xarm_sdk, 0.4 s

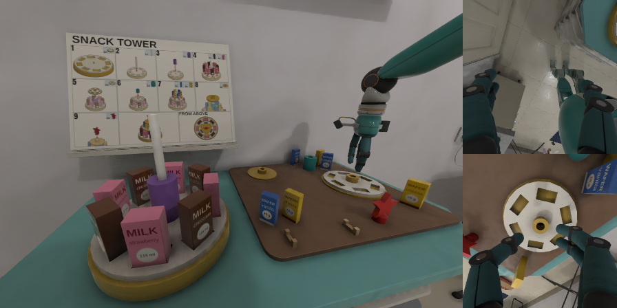R 332 -639 88, 0 0 -100, 43 -90 0, 50, tips 0 -34 145, 12 33 147, -12 33 146. L 312 325 322, 0 0 -100, 0 -100 0, 126, tips 0 75 145, 12 -74 147, -12 -74 147. Base. Head -35 18. Camera 184 -53 264, 78 -54 -31, -57 -82 0
right.set_servo_cartesian([331.6, -638.5, 87.8, -180.0, 0.2, 25.3])
right.set_gripper_position(337)
right.move_thumb(0.0, -34.3, 145.5)
right.move_index(11.5, 32.9, 146.8)
right.move_middle(-11.5, 32.9, 146.3)
left.set_servo_cartesian([311.9, 325.2, 322.4, 179.9, -0.1, 0.1])
left.set_gripper_position(850)
left.move_thumb(0.0, 75.1, 145.4)
left.move_index(11.5, -74.1, 146.5)
left.move_middle(-11.5, -74.1, 146.5)
base.move(0.0, 0.0, 0.0)
head.move(-34.8, 18.0)

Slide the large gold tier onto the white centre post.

right.set_servo_cartesian([332.5, -638.6, 79.1, -180.1, 0.2, 25.3])
right.set_gripper_position(339)
right.move_index(11.5, 33.0, 146.8)
right.move_middle(-11.5, 33.1, 146.3)
left.set_servo_cartesian([312.0, 325.3, 322.3, 179.9, -0.1, 0.1])
base.move(-0.1, 0.0, 0.0)
head.move(-34.7, 18.0)
